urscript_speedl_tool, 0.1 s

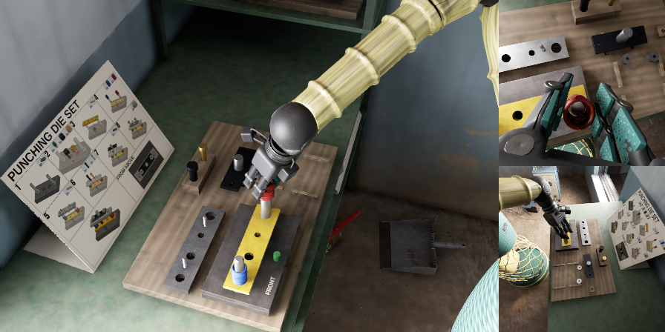R 17 900 815, -24 93 27, 75 0 67, 35. Camera 1080, -1 72 69, 100 1 0

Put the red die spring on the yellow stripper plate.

speedl(in_tool([-0.033, 0.002, 0.092, 0.00, 0.00, 0.00]), a=5)
rq_move(198)
